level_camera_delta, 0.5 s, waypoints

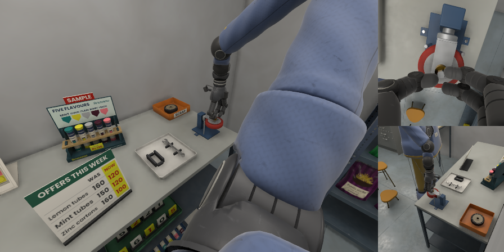R 146 448 750, 0 100 0, 63 0 78, 6, tips 0 -16 159, 15 14 161, -15 12 160. Base. Head -62 34. Camera 580, 0 56 83, 100 0 0

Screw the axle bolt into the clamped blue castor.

R500500500500500500494t500507497i500494497m500494498 E500500
